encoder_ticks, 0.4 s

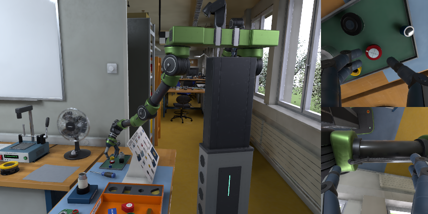R joints 6 80 133 4 108 -4, 236 -244 1625, 0 0 -100, 100 0 0, 126, tips 0 -75 146, 12 74 147, -12 74 147. L joints 38 32 39 -41 -78 -75, 460 606 897, 0 0 -100, -66 75 0, 46, tips 0 32 145, 12 -31 146, -12 -31 147. Torso joints 828. Base. Camera -1096 528 1558, 97 -18 -18, -18 -98 1
2120,2956,3560,2097,3271,2008,126,0,-75,146,12,74,147,-12,74,147,2480,2408,2492,1580,1165,1198,46,0,32,145,12,-31,146,-12,-31,147,828,0,0,2048

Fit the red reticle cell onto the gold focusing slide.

2120,2955,3560,2097,3271,2008,126,0,-74,146,12,74,147,-12,74,147,2481,2466,2308,1531,1317,1221,32,0,24,145,12,-23,146,-12,-23,147,828,0,0,2048
